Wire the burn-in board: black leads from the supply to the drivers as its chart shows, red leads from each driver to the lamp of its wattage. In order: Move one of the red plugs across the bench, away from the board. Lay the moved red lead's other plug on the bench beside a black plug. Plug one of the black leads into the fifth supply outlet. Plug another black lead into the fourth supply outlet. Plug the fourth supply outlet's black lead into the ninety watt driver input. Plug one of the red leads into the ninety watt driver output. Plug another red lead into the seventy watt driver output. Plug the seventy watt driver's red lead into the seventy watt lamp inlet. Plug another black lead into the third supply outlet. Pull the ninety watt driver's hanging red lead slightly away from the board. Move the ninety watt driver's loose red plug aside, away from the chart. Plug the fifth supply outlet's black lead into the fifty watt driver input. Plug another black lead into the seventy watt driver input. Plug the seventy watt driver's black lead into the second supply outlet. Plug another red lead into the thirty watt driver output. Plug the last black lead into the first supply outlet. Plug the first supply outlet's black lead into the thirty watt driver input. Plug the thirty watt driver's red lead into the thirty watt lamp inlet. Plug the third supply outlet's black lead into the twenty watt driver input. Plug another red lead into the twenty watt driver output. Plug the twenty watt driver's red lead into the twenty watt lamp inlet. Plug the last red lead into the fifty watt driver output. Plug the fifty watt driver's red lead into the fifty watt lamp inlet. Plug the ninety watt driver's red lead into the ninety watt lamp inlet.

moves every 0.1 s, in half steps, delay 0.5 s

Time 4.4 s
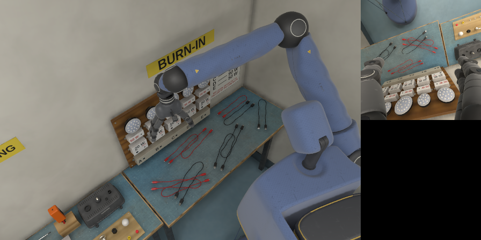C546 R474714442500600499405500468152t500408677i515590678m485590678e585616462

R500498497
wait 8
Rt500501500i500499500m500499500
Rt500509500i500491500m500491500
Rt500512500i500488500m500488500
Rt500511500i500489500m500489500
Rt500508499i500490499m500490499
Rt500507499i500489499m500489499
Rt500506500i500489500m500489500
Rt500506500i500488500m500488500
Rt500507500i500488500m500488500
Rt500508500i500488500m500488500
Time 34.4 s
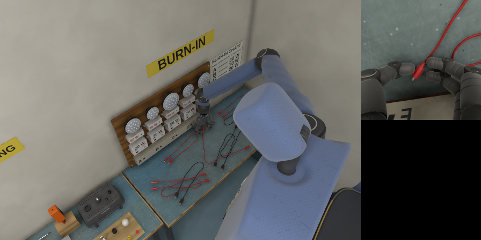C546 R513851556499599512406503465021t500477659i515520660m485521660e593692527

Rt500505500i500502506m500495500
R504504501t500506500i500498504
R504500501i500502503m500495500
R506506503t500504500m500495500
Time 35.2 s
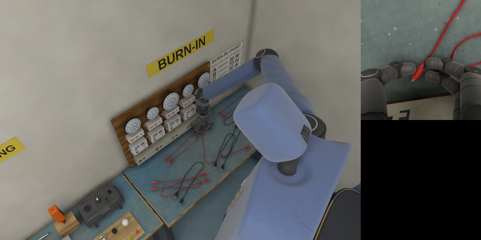C546 R512852555498599511406502465014t500481659i515517658m485518660e592692527

R507508501i500498503
hold
hold
hold
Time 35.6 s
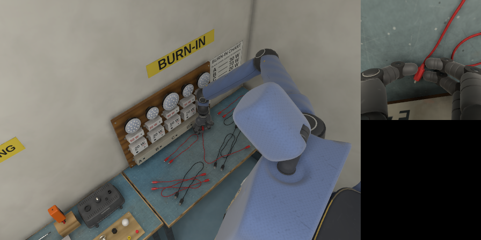C546 R512852555499599512406503465011t500482658i515517656m485515660e591693527

Rt500500499i500500504m500500499
Rt500496500i500503504m500504500
Rt500494501i500505504m500507501
Rt500494502i500506505
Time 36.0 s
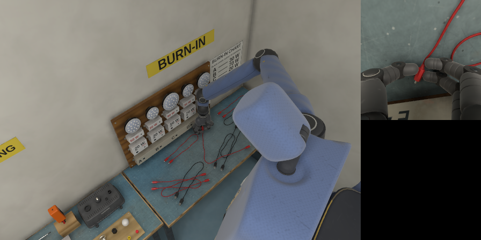C546 R512853555499599512406503465009t500484657i515516656m485514659e591693527

Rt500496501i500506506
Rt500496501i500506507
Rt500497501i500507507
R506506500i500508508
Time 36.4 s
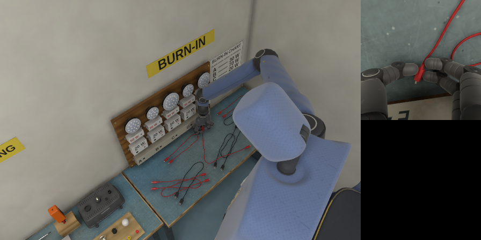C546 R512853556499599512406503465014t500481657i515517655m485517659e591693527

R504500501t500498501i500508509
R504496501t500498501i500509509
R503498503t500500501i500509509
R500502503t500501500i500509508
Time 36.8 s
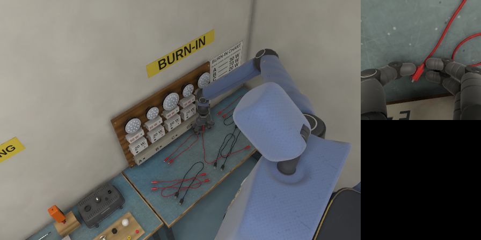C546 R512853556499599512406503465020t500477658i515518655m485521660e591693527

R500508503i500509508
R500514503
R501514501i500507505
Rt500501500i500508506
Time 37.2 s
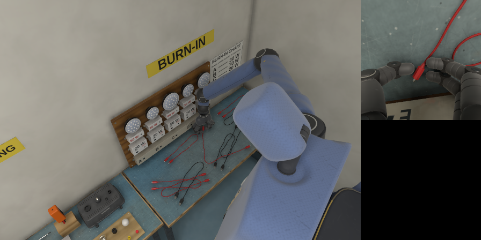C546 R513852556499599512406503465023t500475659i515520659m485521660e592692527

Ri500509507
Ri500510507
Rt500504500i500501505m500496500
Rt500505500i500497502m500495500
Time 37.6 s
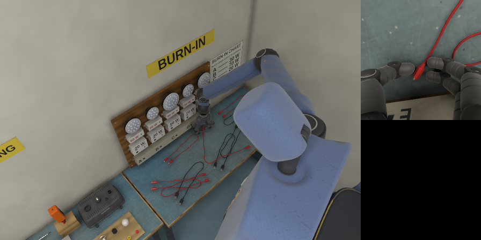C546 R512852556498599511406503465022t500476659i515520659m485521660e592693527

Rt500505500i500496502
Rt500504500i500496502m500495500
Rt500503500i500497502m500496500
Rt500503500
Rt500498500i500498502m500501500
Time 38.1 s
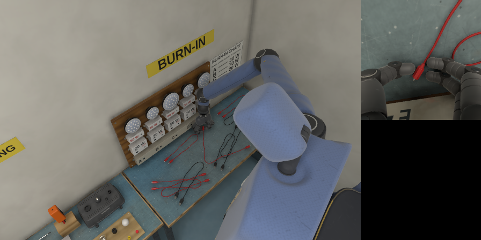C546 R512852556498599511406502465016t500480659i515519659m485518660e592693527

hold
hold
Rt500501500i500502502m500498499
Rt500503499i500501502m500496499
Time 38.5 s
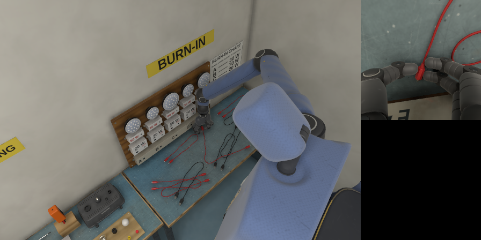C546 R512852556498599511406502465010t500483658i515516658m485515660e591693527

Rt500505498i500499501m500495498
hold
hold
hold
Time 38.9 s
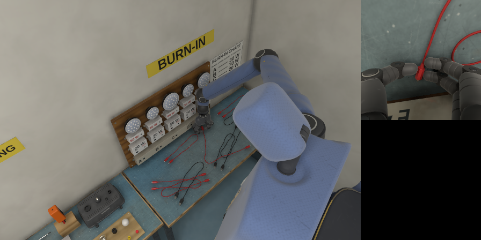C546 R512852556498599512406502465011t500482658i515516657m485516660e591693527

hold
hold
hold
hold
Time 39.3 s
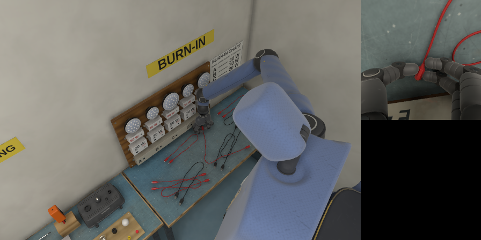C546 R512853556498599512406502465008t500484657i515516657m485514660e591693527

hold
R507502498
R507500498
R507496496
R510488493
R515472487501504499500
R524454481501508499500e526476502
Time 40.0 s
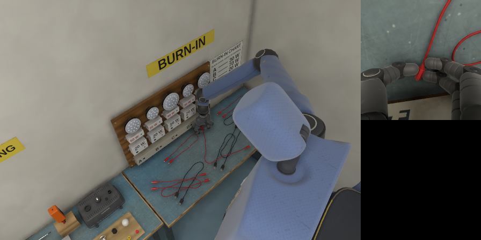C546 R512853556498599512406502465008t500484657i515516657m485514660e592693527

R539448477501514499500t500501500i500500501m500498499
R558456475500520500500t500502500i500499500
R579470476500528500500t500503499m500497499
R594482477500534500500i500498499m500496499
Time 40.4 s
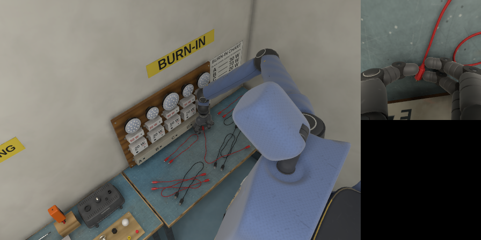C546 R514851556499599512406503466008t500484657i515516659m485514660e594691527

R604490478500540500500t500504498i500497499m500496498e580492486
R610494478500544500500m500495498e580492483
R610496478499546499500t500504498e580494480
R610496478499548499500e580498477
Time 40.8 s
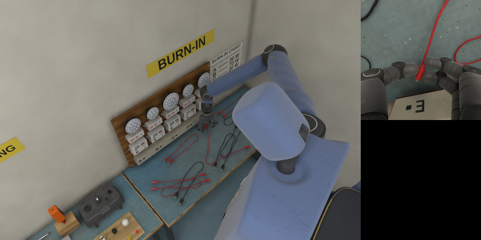C546 R523842552500599513403503477009t500484658i515516660m485514660e607686526

R610496478500548500500e580494475
R610498478500546500500e580494472
R607504481500542500500e570490473
R602512481500538500500
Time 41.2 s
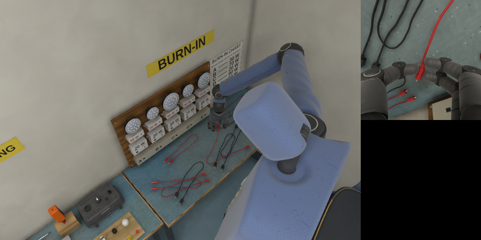C546 R544841548504599513400503506008t500485658i515516659m485514660e625685522

R589524483500532500500
R573536485499524499500
R551540488499514499500m500496498
R535536489500508500500t500503499i500498499
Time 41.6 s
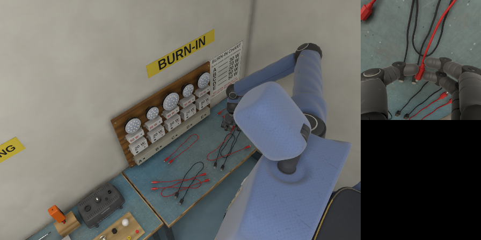C546 R570841543508599510409503542008t500485658i515516660m485514660e642683516

R522526491
R514514494
R507504496
Rt500504498
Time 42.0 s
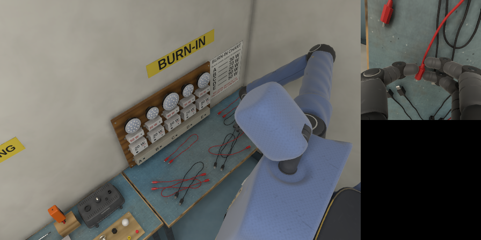C546 R585847540510599508418504557008t500485658i515516660m485514660e649683513

Ri500497500
Rm500495498
Rt500504498
Rt500503498m500496498
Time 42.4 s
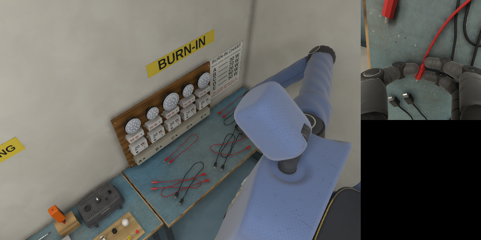C546 R589852539510599508420503559008t500484658i515516659m485514660e650684513

Rt500499499i500501501m500501499
Rt500493501i500505502m500507500
Rt500491502i500506502m500509500
Rt500492501i500507502m500508500
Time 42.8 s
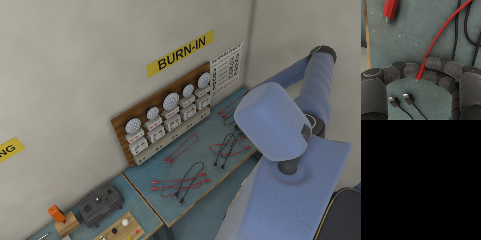C546 R589852539509599508420503559008t500485658i515516658m485514660e650684513

Ri500507503m500504500
R501502499i500508503
Ri500508504
R500498500500502500500i500508505
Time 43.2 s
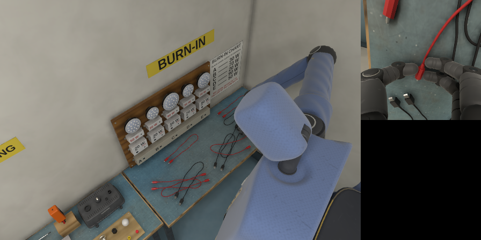C546 R589852539509599508419503559014t500481658i515517658m485517660e650684513

R500488500i500509505
R500476500i500509505
R500460497t500501500
R500450500i500498499
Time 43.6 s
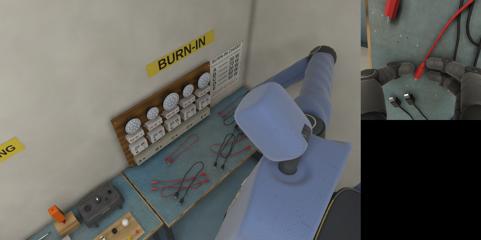C546 R589852539509599508419503559023t500475658i515519657m485523660e650684513

R502450513501500499500i500495498
R503460534
R505468561500500497500i500497499
R509476583501500496500
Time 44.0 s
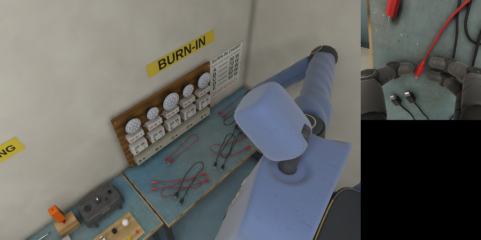C546 R589848540509599507420503560028t500475659i515528663m485523660e653683511

R510482604
R510486616503500497500e459502522
R513488621504500496500e447504526
R513488624506500494500e440510528
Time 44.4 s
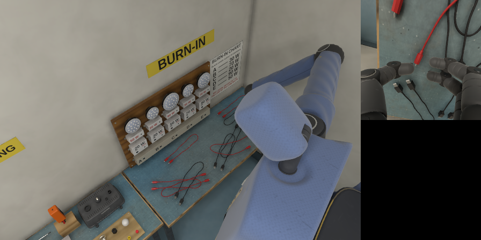C546 R590840547510599508420503560025t500476659i515524661m485523660e656681510

R515490623e433514529
R513492621504500496500e423516531
R513494619506500494500
R512498609
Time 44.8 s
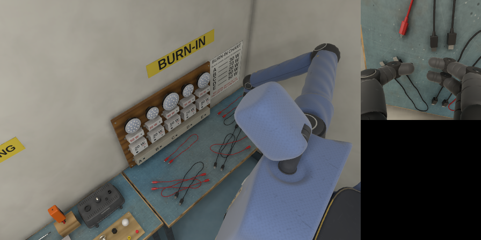C546 R592838567512599509420504560025t500476659i515523661m485523660e649681513

R510504596506500497500
R510512576
R508518558
R505522535
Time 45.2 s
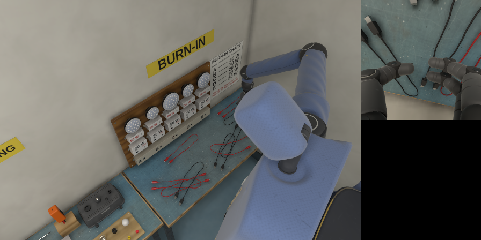C546 R595837593514598510420506560025t500476659i515523661m485523660e635683519

R503520514503500497500
R501512501
hold
R501498496
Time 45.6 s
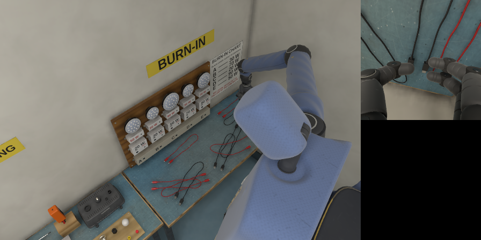C546 R597839613516598511420506560025t500476659i515523661m485523660e622689523

hold
hold
R501516501501498501500
R503536506
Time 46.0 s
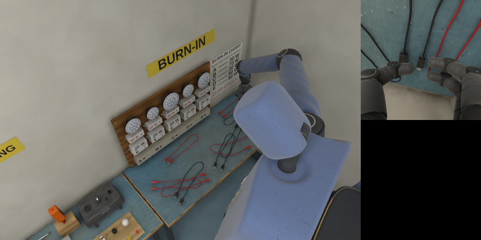C546 R598843617517598512420506560025t500476659i515523661m485523660e617692523

R503536503
R500522500
R500506497
R497500497e472516503
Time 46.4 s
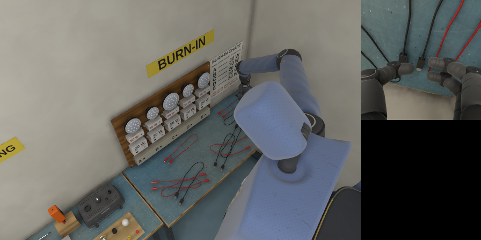C546 R598845617517598513420506560025t500476659i515523661m485523660e617693523

R489500506
R480500517
R478498520
R480498517
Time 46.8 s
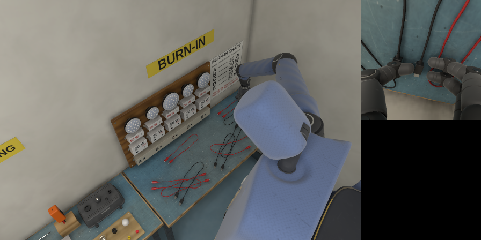C546 R598851618517598513420506560024t500476658i515523661m485523660e613698523

R492496503
R501496490
R505498486
R505502489
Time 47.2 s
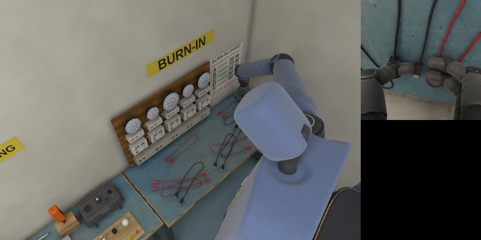C546 R596851621517598513420506560025t500475659i515523660m485523660e607700524

R503508491
R501512493
R501512493
Ri500501503
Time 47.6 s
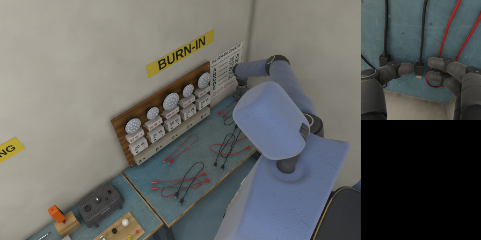C546 R594851621516598513420505560025t500476659i515523660m485523660e607700524

R503508491500498497500
Ri500502504
Ri500502505
Rt500504500i500499504m500496500
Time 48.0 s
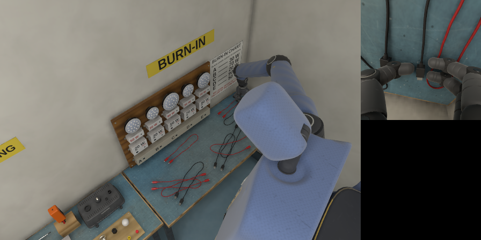C546 R594852621515598513420504560024t500476659i515522657m485523660e607701524

Rt500505500i500498503m500495500
Rt500505500m500495500
Rt500504500i500498502m500495500
Rt500503500i500498502m500495500
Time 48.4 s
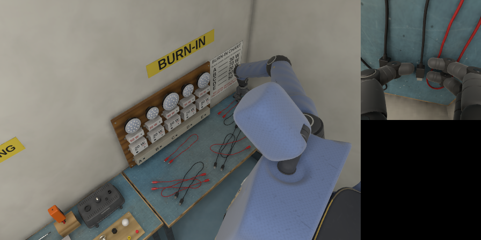C546 R594852621515598513420504560024t500476659i515522657m485523660e607701524

Rt500498500m500499500
Rt500499499i500501502m500499499
Rt500502498i500500501m500497498
Rt500505498i500498501m500496498
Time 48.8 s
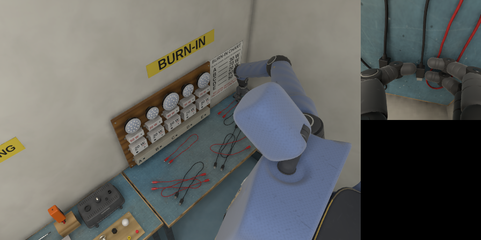C546 R594852621515598513420504560016t500481659i515521658m485518660e607701524

Rt500505498
hold
hold
hold
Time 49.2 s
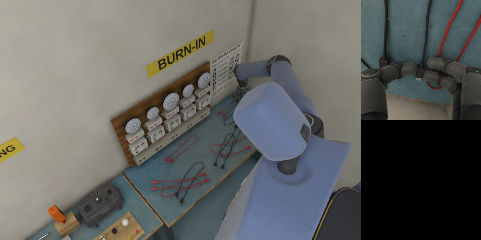C546 R594852621515598513420504560016t500480658i515522657m485516660e607701524

hold
hold
hold
hold
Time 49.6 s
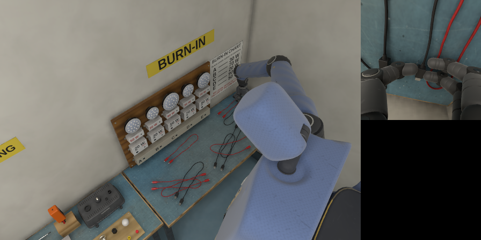C546 R594852621515598513420504560013t500483658i515521657m485516660e607701524

hold
R504504493t500506497i500495501m500493497
R506500491t500510494i500491499m500490495
R504496490t500511493m500489494
R505488489t500512493i500492498m500488494
R504466484500498497500m500487494
R502444480499494499500t500512493i500494498
R501418476500488500500t500510495i500497500m500489496
R504404470500482500500m500488495e559436496
R502392466500476500500t500512493i500495498m500487494
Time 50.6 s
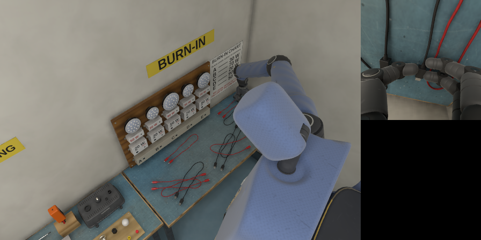C546 R594852621516598513420505560010t500484657i515516656m485516660e608700524

R494386461499470499500t500513492i500493497m500485493
R488392455499468499500
R479404452497468500500
R471418450497468500500t500514492
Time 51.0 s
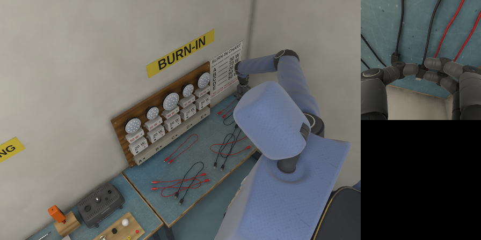C546 R595840617515598515416505555009t500484658i515515657m485516660e622687523

R461430448499468499500
R452440446499466499500
R444450443497464500500
R434460436497462500500
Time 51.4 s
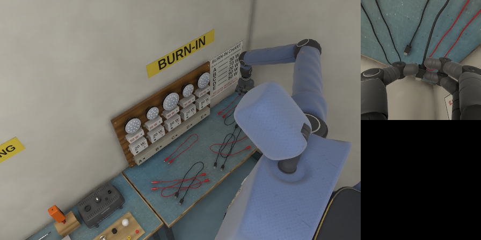C546 R592816608511598519406505533009t500484658i515515657m485516661e641676517

R427472435499462499500e497492503
R420482433500458500500e490494507
R417492434499458501500e485494510
R414502431499456501500
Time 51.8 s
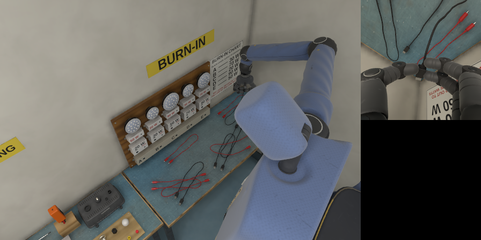C546 R582803597507598521400505508009t500484658i515515657m485516661e651674513

R413506429499456501500
R415518429499458501500
R420526433499460501500
R428538439499464501500
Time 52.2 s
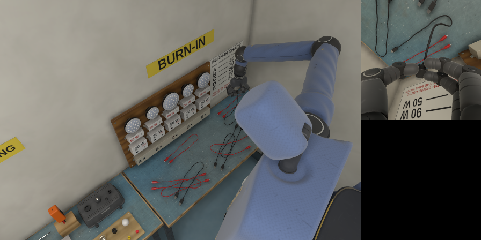C546 R568799586502598522402506483009t500485658i515515657m485516661e650672513

R440548447499468501500e454506519
R458560460500472500500e455506518
R470568468500474500500
R478582476499474501500
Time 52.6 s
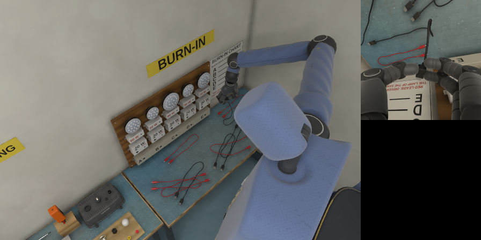C546 R550802572495598521411505454009t500485658i515515657m485516661e644673516

R483590486499476501500
R479582499500480503500e455540512
R472566509500486503500e456540511
R471542519501492501500
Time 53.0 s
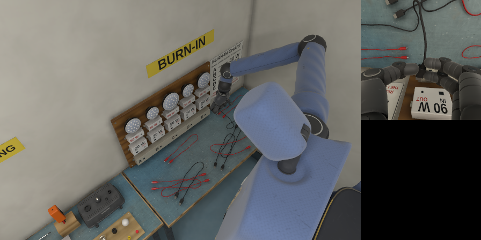C546 R538814563491598519424506435009t500485658i515515657m485516661e635674520

R471522525501496501500
R479508522
R487502513t500511494i500496499m500487494
R496498507t500510494m500488495
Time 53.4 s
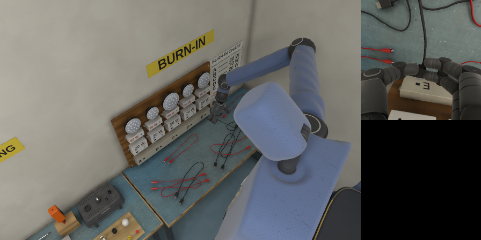C546 R533831561488598517435505424009t500485658i515515657m485516661e625681523

R499496501501500501500
hold
hold
hold
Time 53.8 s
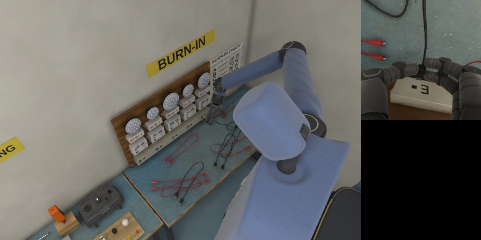C546 R528837566487598516438505422009t500485659i515515657m485516661e619683524

R497498503
R494498509500498500500
R492498511
R490498513501498501500
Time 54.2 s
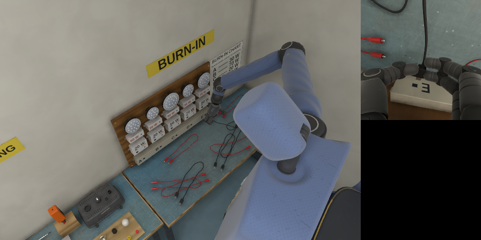C546 R527837566487598517438505422009t500484659i515515658m485516661e619683524

R488498516
R486498514
R486498512
R492498509
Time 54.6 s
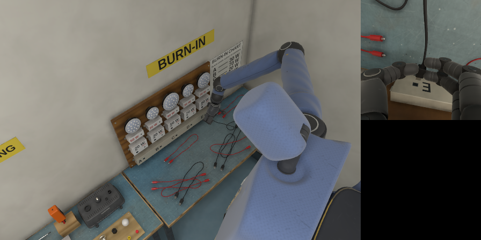C546 R526837569486598516438505421009t500484659i515515658m485516661e618684524

R494498506
R494496503
R493496504t500511494i500495498m500486494
R493496504t500513492i500494497m500485493
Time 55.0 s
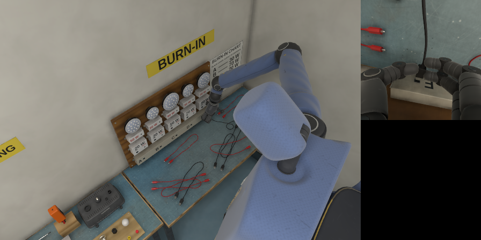C546 R523838572486598517439504421009t500484659i515515658m485516661e615685525

R493496504t500514491i500492496m500484492
hold
Ri500493497
hold
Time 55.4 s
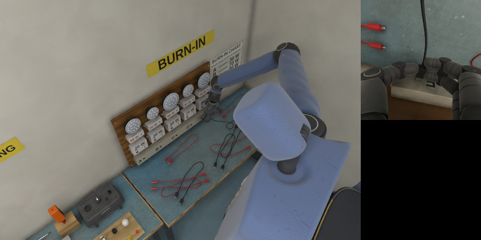C546 R523838573486598517439505421009t500484659i515515658m485516661e614685525

hold
R494496503
R490496507
R489494509
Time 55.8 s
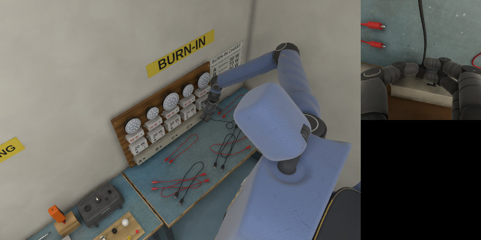C546 R522838573486598517439504421009t500484659i515514658m485516661e613685525

R486494512
R485496513
R483496512
R489496509
R490496507
R493496504
